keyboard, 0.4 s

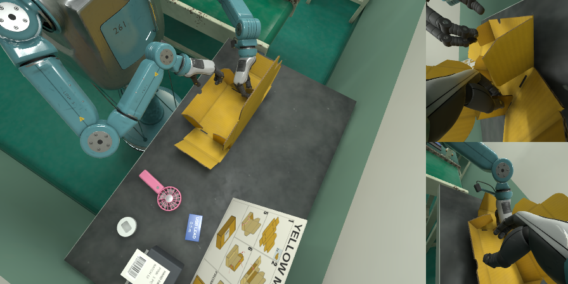R 4 677 463, 16 99 3, 97 -16 18, 49, tips 15 15 124, 21 79 125, 4 79 125. L 167 743 462, 47 83 -29, 51 1 86, 0, tips 14 -42 124, 21 -54 125, 4 -54 125. Base. Camera 1581, 4 94 33, 100 -4 0

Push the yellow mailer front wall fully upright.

R> d7 f39 w12 e5 l1
